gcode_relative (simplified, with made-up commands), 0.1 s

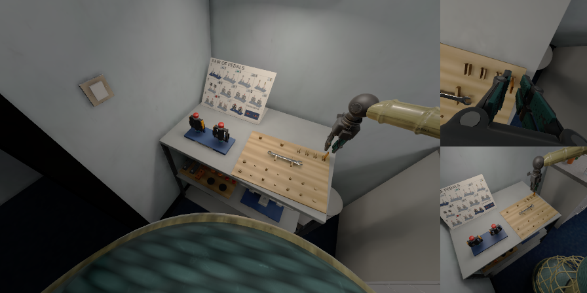R 746 -372 88, -1 -1 -100, -20 -98 1, 21. Camera 125 18 683, 62 16 -76, 25 -97 0

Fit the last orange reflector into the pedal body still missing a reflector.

G91 G1 X0.1 Y0.3 Z-5.4
